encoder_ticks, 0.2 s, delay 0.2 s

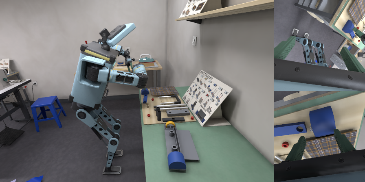R joints 96 -8 -87 91 56 -98 98, 408 131 866, 26 -1 -96, 3 100 0, 68. L joints 70 122 -70 117 -37 58 -4, 276 481 957, 20 -55 -81, 29 -76 58, 110. Torso joints 419. Base. Camera 333 -1171 1403, 0 91 -40, 100 -3 -7
3144,1954,1053,3085,2685,932,3163,68,2841,3432,1249,3381,1627,2707,2003,110,419,0,0,2048

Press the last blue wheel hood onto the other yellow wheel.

3143,1919,1047,3041,2679,947,3157,68,2841,3432,1248,3381,1628,2707,2002,110,419,0,0,2048
